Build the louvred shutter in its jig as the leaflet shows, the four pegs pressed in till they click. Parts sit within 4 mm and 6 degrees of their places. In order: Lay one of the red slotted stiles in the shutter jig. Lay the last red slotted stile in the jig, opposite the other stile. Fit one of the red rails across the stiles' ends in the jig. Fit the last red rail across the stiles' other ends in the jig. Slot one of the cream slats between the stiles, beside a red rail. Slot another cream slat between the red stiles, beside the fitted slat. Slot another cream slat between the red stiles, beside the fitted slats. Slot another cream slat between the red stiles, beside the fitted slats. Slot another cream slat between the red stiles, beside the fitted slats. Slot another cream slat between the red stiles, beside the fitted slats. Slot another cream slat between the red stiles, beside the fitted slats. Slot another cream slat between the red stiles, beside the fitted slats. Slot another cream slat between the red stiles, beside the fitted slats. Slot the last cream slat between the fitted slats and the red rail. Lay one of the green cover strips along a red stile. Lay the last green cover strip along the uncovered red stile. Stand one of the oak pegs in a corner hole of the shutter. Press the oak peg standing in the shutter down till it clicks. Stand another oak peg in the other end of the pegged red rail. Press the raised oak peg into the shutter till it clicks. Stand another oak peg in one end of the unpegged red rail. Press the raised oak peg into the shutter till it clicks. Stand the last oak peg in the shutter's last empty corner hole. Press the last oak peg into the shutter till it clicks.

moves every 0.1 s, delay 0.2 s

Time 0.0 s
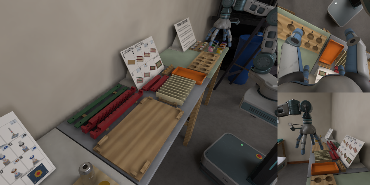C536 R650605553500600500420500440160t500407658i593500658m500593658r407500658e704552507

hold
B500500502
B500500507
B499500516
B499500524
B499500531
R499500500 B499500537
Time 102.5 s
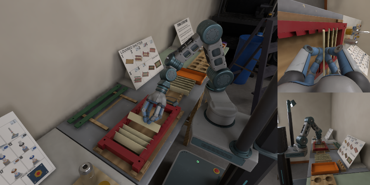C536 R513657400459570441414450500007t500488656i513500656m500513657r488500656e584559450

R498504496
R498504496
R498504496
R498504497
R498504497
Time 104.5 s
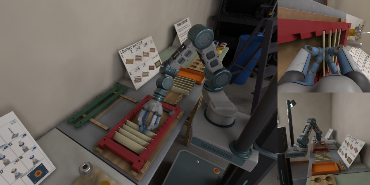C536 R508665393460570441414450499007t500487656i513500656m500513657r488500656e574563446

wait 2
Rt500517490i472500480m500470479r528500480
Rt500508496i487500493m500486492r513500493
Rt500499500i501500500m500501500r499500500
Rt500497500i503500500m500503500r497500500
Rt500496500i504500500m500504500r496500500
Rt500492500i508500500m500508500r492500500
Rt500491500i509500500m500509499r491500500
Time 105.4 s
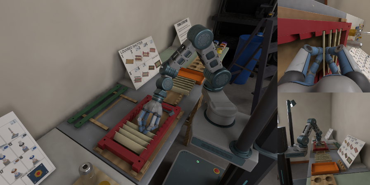C536 R508666392459570441414450500012t500485657i516500657m500516657r485500657e573563445

Rt500494501i506500501m500506500r493500501
Rt500498501i502500501r497500501
R501498502m500500501
R502496504
R506489510
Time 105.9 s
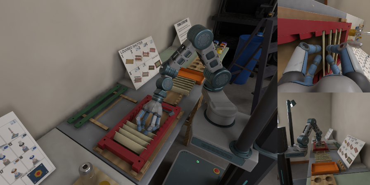C536 R508666392459570441414450500030t500476657i524500657m500524657r476500657e573563445

R510480517t500502500i497500500m500497500r503500500
R517475526502499499500t500504499i494500498m500494498r507500498
R521475533503499498500t500502500i498500500m500498500r502500500
R524481538505499496500
R526489541508500495500
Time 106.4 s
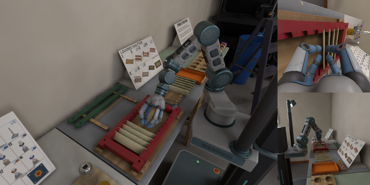C536 R513658400460571442414450499025t500478657i522500657m500522657r478500657e583559449

R528496543510500494500
R528499543510499493500
R528500544510499493500
R528500544511499493500
R528500544511499493500
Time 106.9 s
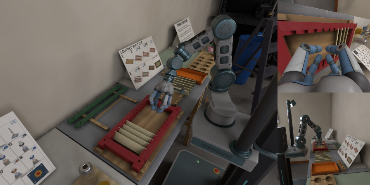C536 R528653421467581452409458492024t500479657i521500658m500522658r479500658e602554453

R528500544511499493500
R528500544511500493500
R528500544511500492500
R528500544511499492500
R528500544511499493500
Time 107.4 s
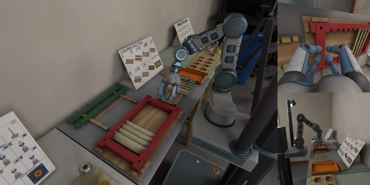C536 R544653444478592468405472485024t500479657i521500658m500522658r479500658e615552451

R528500544511500493500
R528500544511500493500
R527500543511499493500
R526500541511499493500
R522503535510500494500
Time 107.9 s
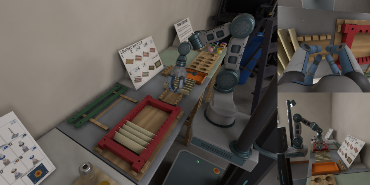C536 R561653467490598485403487480024t500479657i521500658m500522658r479500658e622552449

R517506527508500495500
R511511518505500497500
R506515510503500498500
R502513505
R500508501
